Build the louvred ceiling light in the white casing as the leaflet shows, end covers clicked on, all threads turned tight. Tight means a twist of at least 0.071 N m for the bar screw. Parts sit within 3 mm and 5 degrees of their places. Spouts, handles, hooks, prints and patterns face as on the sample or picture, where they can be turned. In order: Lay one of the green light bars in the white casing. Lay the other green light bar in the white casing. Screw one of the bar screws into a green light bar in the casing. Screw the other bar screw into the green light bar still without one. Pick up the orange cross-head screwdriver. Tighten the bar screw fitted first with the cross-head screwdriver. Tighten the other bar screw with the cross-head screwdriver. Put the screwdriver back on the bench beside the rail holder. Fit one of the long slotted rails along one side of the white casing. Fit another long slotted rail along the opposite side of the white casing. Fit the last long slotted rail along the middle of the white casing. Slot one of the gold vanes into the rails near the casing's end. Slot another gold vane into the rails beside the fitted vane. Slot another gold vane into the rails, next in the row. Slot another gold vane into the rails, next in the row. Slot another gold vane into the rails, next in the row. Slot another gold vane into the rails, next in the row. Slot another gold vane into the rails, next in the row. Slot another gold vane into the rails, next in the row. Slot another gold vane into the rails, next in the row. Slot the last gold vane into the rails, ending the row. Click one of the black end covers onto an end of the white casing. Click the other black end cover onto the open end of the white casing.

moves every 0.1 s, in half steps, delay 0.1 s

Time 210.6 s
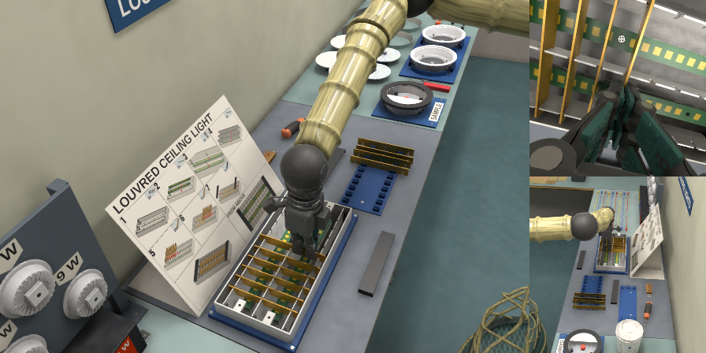C541 R507694403500600500545500589001e570590496

R499518502
hold
hold
R500510500
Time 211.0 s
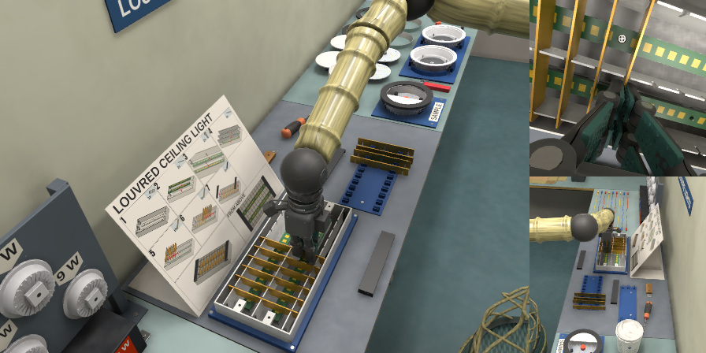C541 R507694403500600500545500589001e570590496

R500504500500500500510
R500504500500500500503
R500502500
R499484502
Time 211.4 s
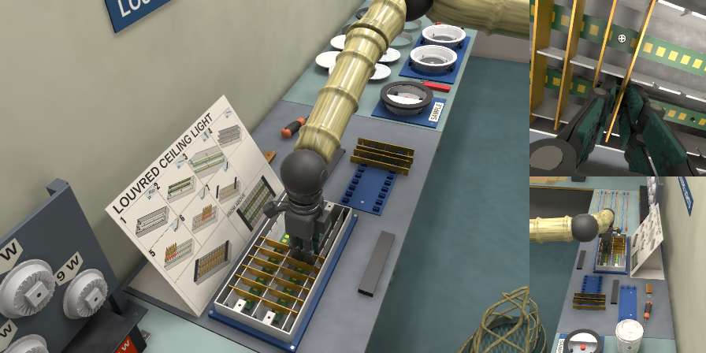C541 R506694403500600500545500589008e570591496

R502468504
R511452512e513478520
R523446524
R540462549
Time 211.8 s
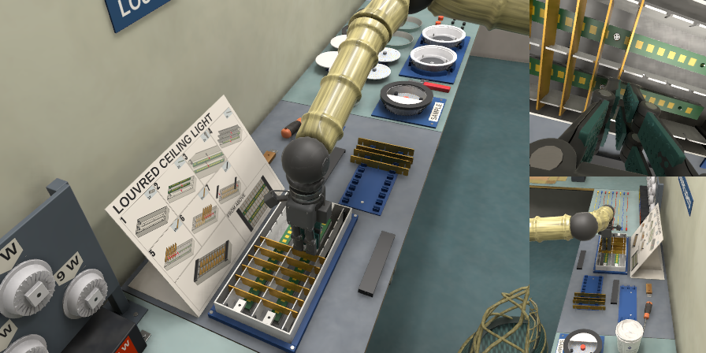C541 R509685406500600500545500589008e573586500

R558486569
R567500577
R567500577
R567500577
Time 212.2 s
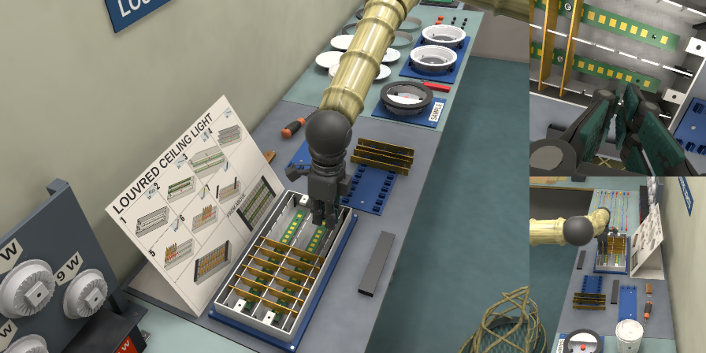C541 R524683424499600499545501589008e585581517

R566502579
R565500581
R566500579e572498570
R567500577e575502568
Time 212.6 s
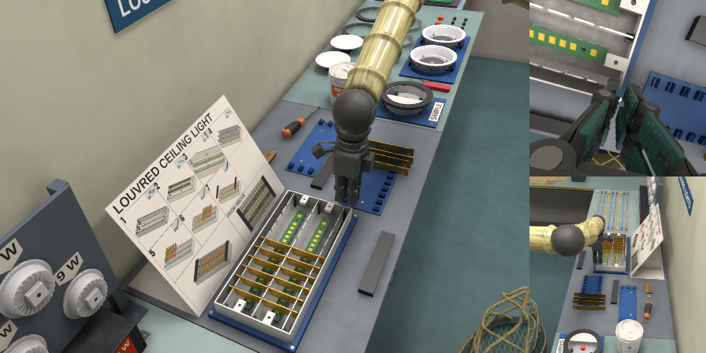C541 R537683439499600499545501590008e600580533

R566500579e581500567
R566500579e585502564
R566500579
R566500576
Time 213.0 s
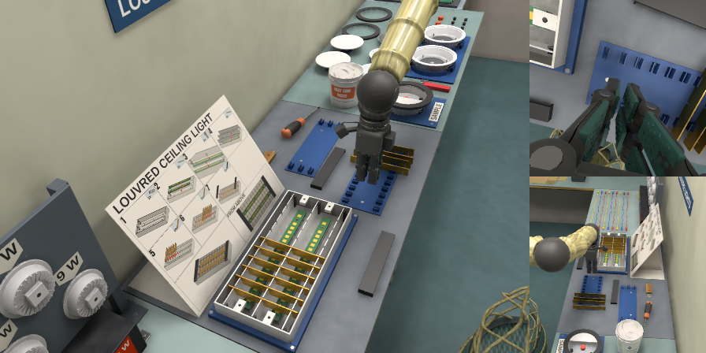C541 R551683456499600499545501589008e619580547

R566502576
R562500574
R557500568
R540500549
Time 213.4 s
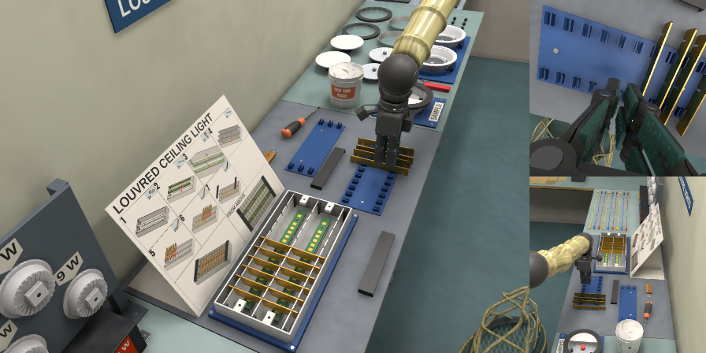C541 R565683473499600499545501589008e640581558

R524500529e540508515
R511500512e517508506
hold
hold
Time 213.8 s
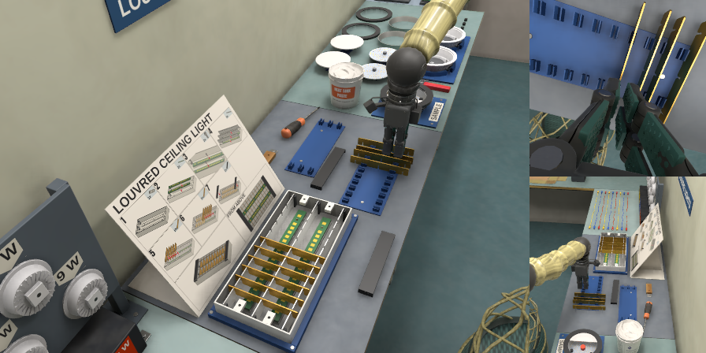C541 R569683477500600500545500590008e645582560

hold
hold
hold
R498500496
hold
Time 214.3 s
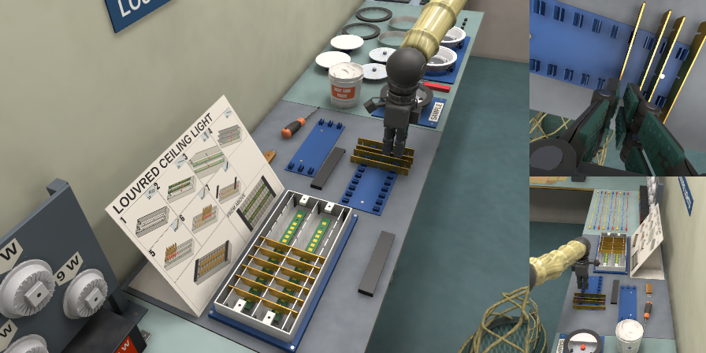C541 R568683477500600500545500589008e645582560

hold
hold
R500512500
R500528500
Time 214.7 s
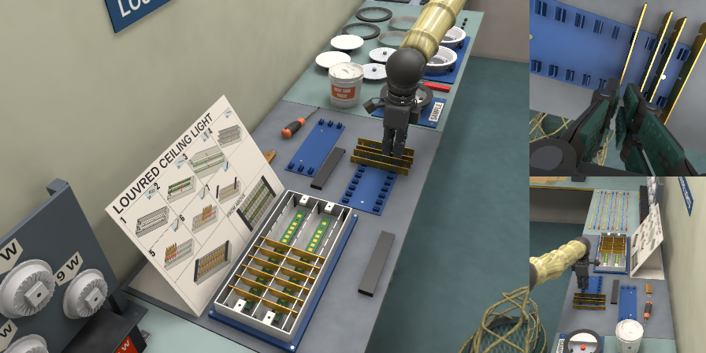C541 R568684476500600500545500589008e644583560

R500544500
R500552500
R502546501500502500500
R500532500
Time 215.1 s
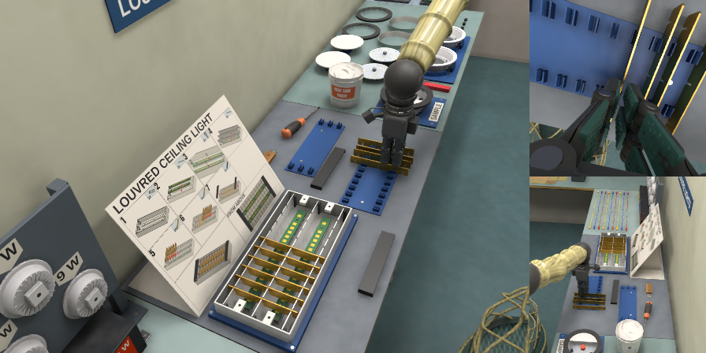C541 R568694477500600500545500589008e641586559

R501516498
hold
hold
R500500500500500500492
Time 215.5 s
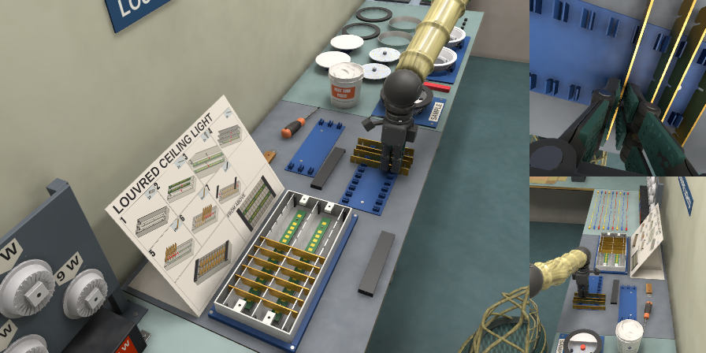C541 R568697477500600500545500589008e640587559

hold
hold
hold
R500496500
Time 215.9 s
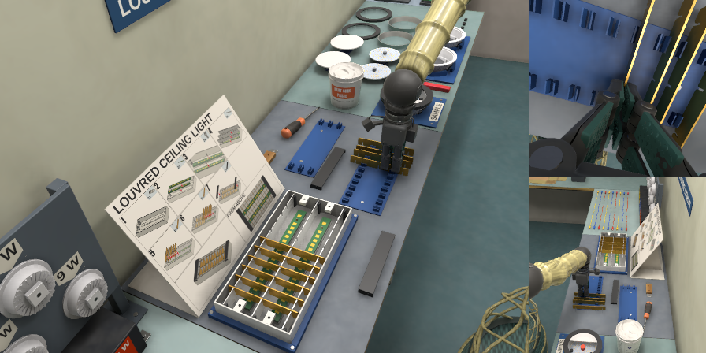C541 R568697477500600500545500589001e640587559

R500484500e504500500
R500470500e509492501
R501446498e518478504
R497428493e516470501
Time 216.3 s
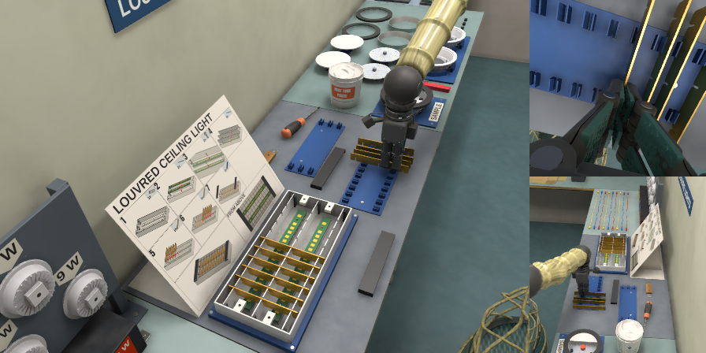C541 R568692477500600500545500589001e643585560

R479434473
R460456451
R440478434
R433494423
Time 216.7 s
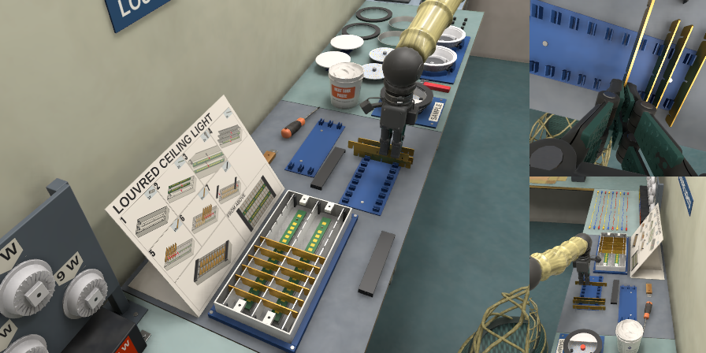C541 R560680468501600500546500589001e633578554

R430498419e399498447
R430500419
R429500421
R429500421
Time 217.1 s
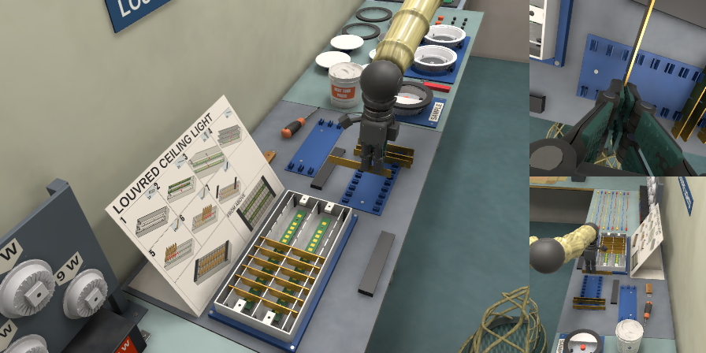C541 R545680450501600500545500589001e611577541

R430498419501498503500
R430500419
R431500422e427512431
R431500422
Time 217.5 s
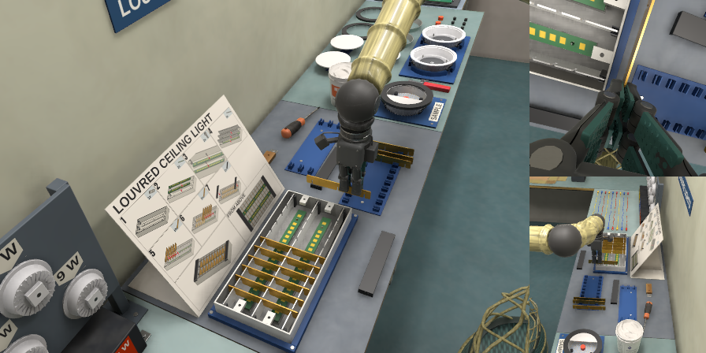C541 R530680432501600500545499589001e593578526

R431500422
R429498421
R433502426
R441506435
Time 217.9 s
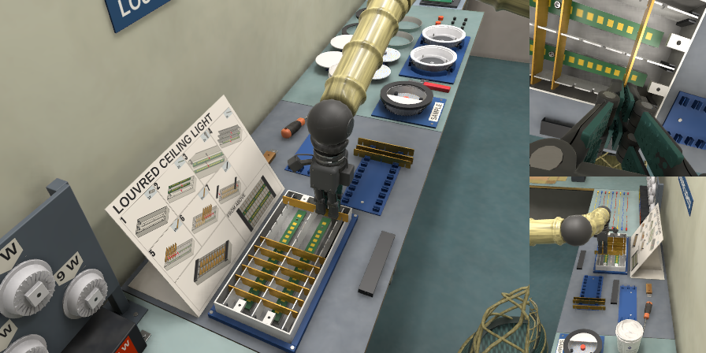C541 R517680417501600500545499589001e579580509

R461514457
R482522479
R494516494
hold
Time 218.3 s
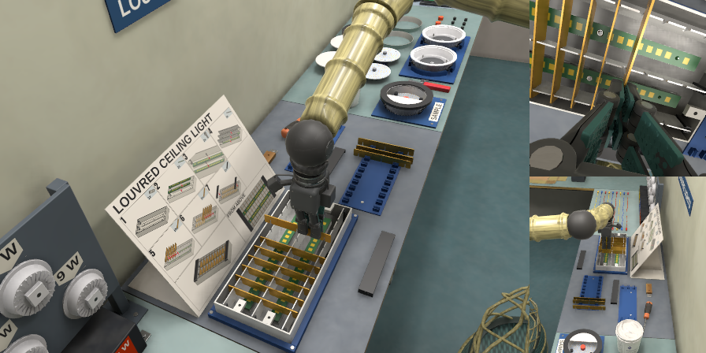C541 R510684409500600500545500589001e574583502

hold
hold
hold
R501500503
R502500504
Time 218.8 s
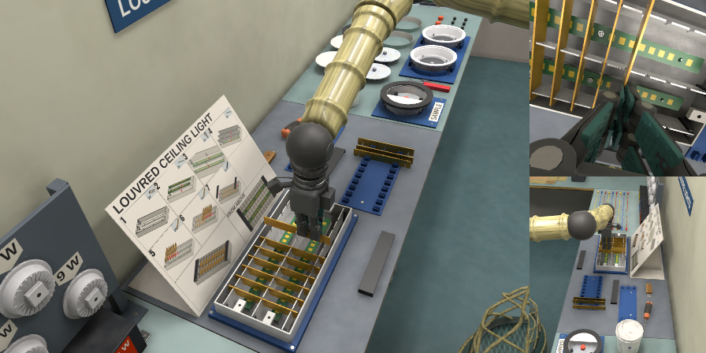C541 R509684409500600500545500589001e575583502

hold
hold
hold
R500512500
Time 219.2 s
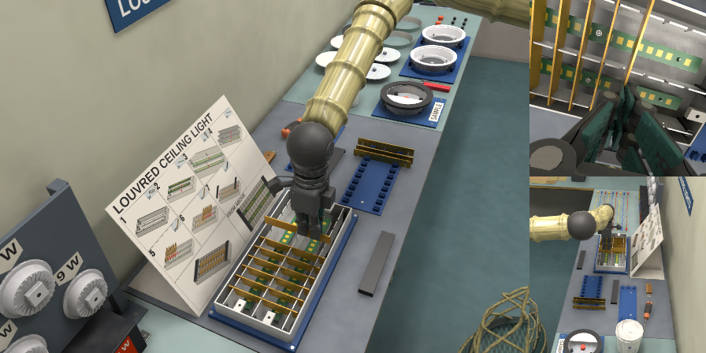C541 R510684409500600500545500589001e575583503

R500524500
R500530500
R500530500
R500530500
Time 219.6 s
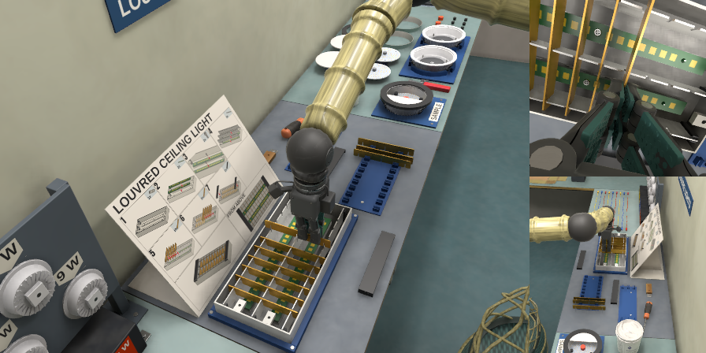C541 R510690409500600500545500589001e574586502

R500528500500500500500
R502528501
R502524501
R502518501
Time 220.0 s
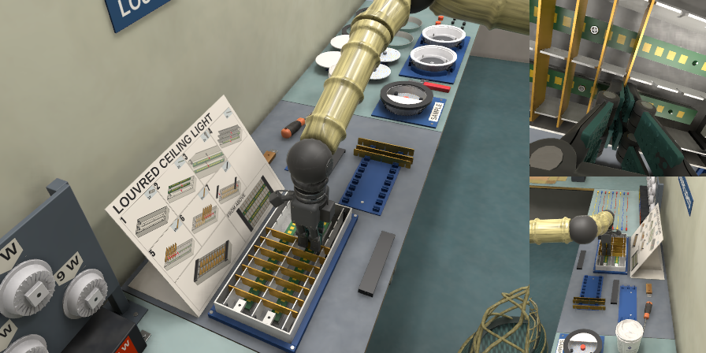C541 R510693409500600500545500589001e573589502

hold
hold
R501512503
R501504503500500500510
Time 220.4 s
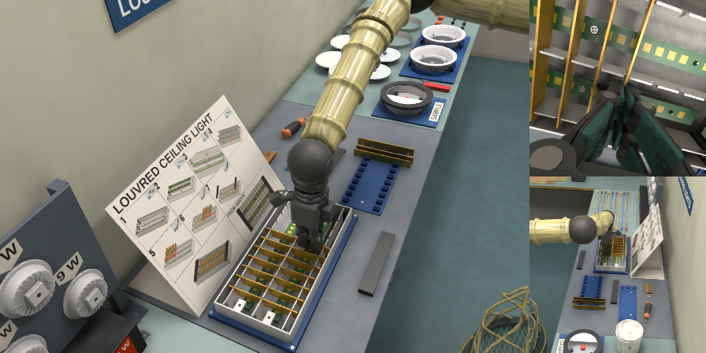C541 R510693409500600500545500589001e573589502

R502504501500500500503
R500500500
R501484498
R502468501
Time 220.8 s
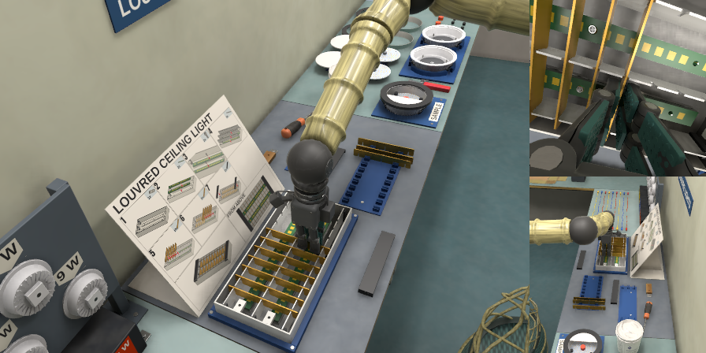C541 R510692410500600500545500589008e574588502

R511454512
R522446525
R542462550
R558488569e550488571
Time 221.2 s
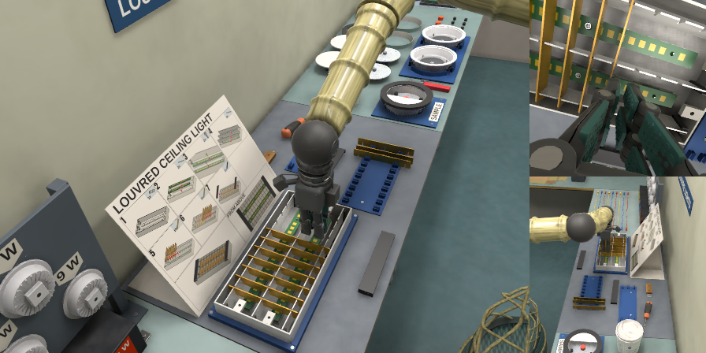C541 R515683415500600500545501589008e579582509

R566500579e559494579
R568502580e563494577
R566500579501500498500
R566498579
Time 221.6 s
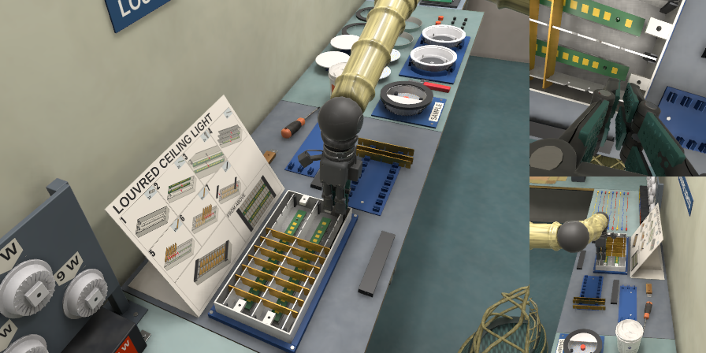C541 R531683435499600500545501589008e593580526

R568500580
R568502580
R566500579
R565500578e584502562
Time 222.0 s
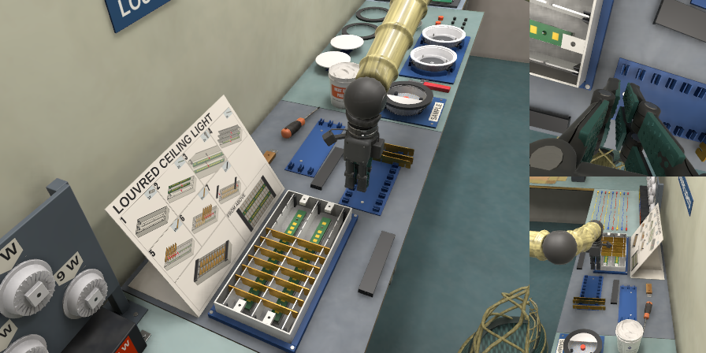C541 R546683453499600500545501589008e610578541

R565500578e588506559
R566500579e595508559
R566498579e598508554
R565500578e600508548
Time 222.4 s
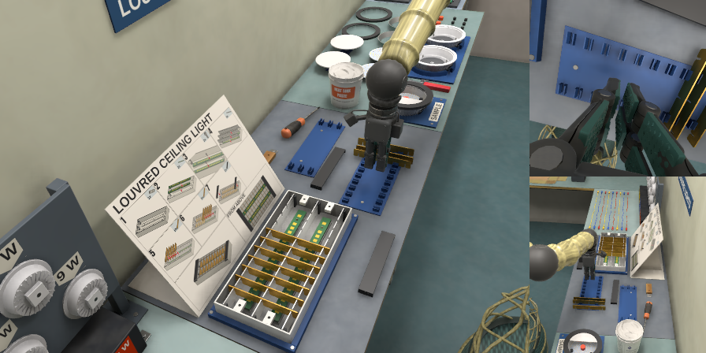C541 R558683468500600500545501589008e631580554

R562502574e598512542
R557500568
R542500550
R526500530
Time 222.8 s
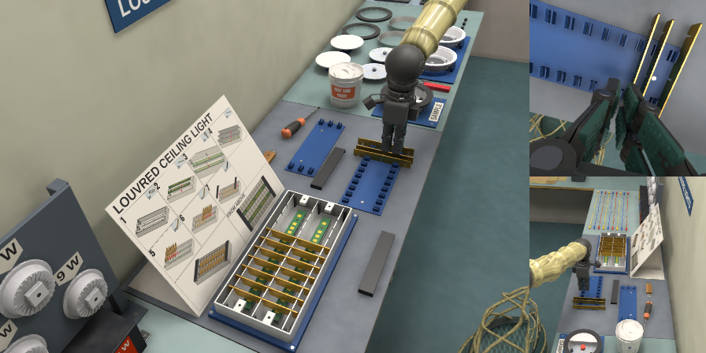C541 R571683483500600499545501589008e651583562

R509500512
hold
hold
hold
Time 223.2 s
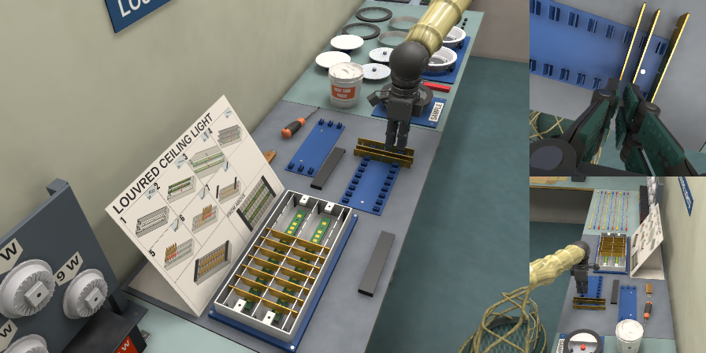C541 R572683484500600500545500589008e654583562

hold
R499498497
R498498496
hold
hold
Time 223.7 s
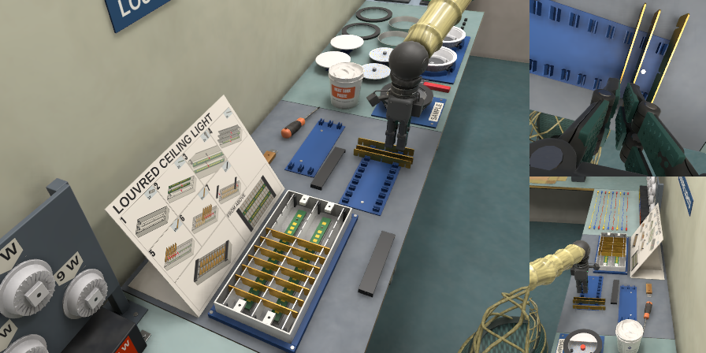C541 R571683484500600500545500589008e653583562

hold
R501514498
R499530497
R498546499
R500552500
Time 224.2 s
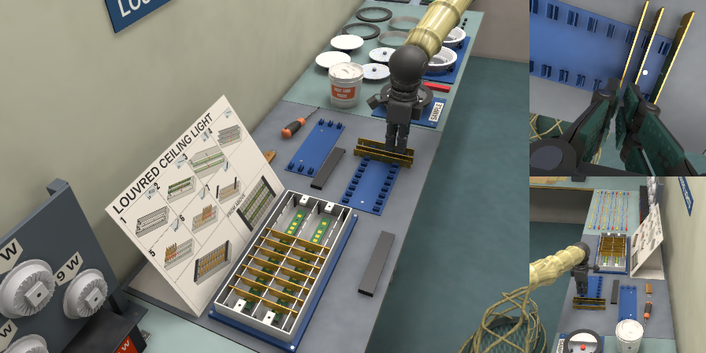C541 R571689484500600500545500589008e651585562

R503546499
R501532498e491520499
R498516499
R498504499
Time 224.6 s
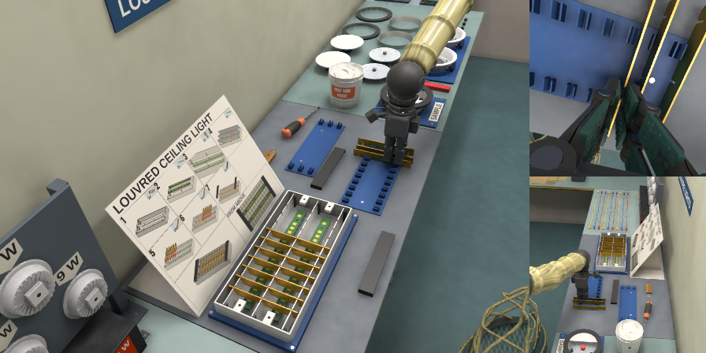C541 R572697484501600500545500589008e648588562

hold
R501500498500502500492
hold
hold
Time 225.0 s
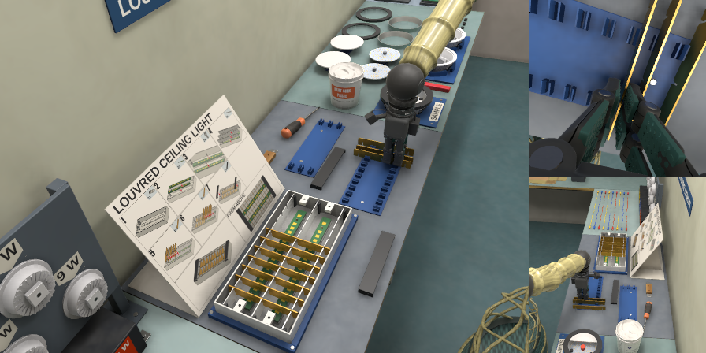C541 R572697484500600500545500589002e649588562

hold
R498498496
R499496497
R499492497
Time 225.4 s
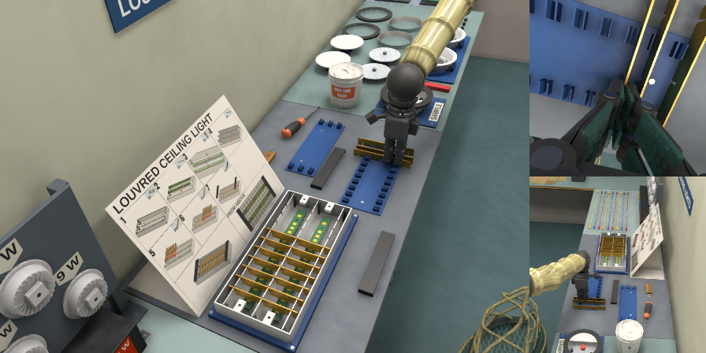C541 R572697484501600500545499589001e649588562

R499480497
R499466497
R499442497
R498428496
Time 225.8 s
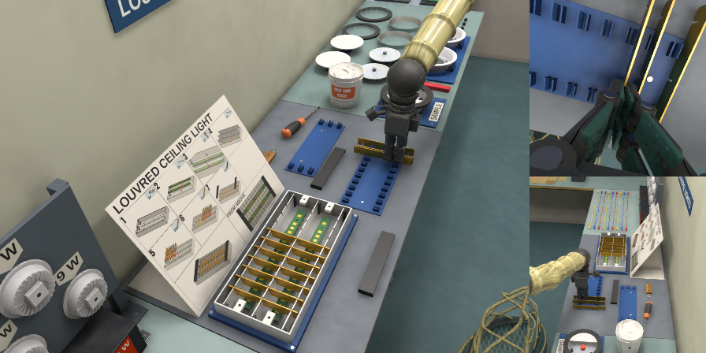C541 R571689484500600500545500589001e651585562

R478438475
R454460448e433476475
R437482428e403484463
R432496420
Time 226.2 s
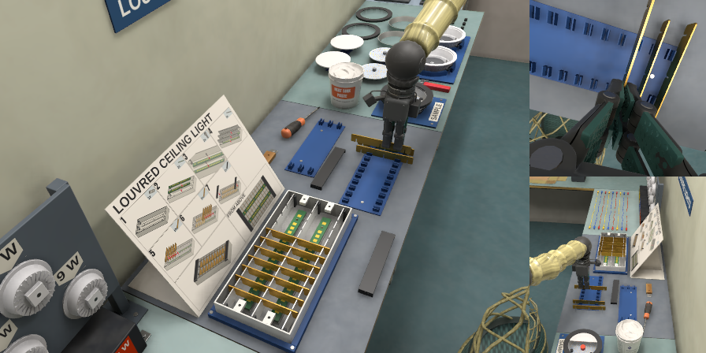C541 R565680476501600500545500589001e639579557

R432500420
R432498420
R432500420
R429500421499498502500e411502442
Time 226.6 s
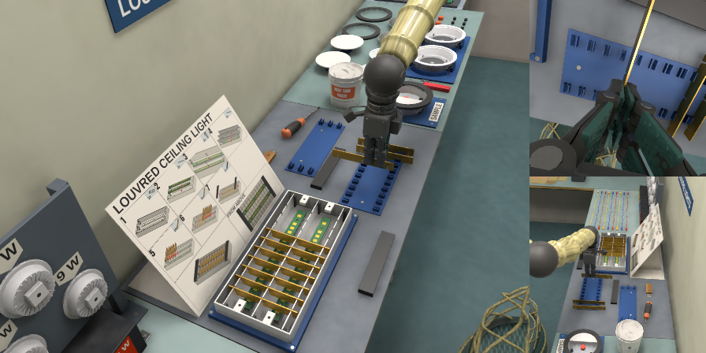C541 R548680457501600500545499589001e617576545

R430498419e415504440
R432500420e416504434
R432498420e422504433
R432500420e426508430
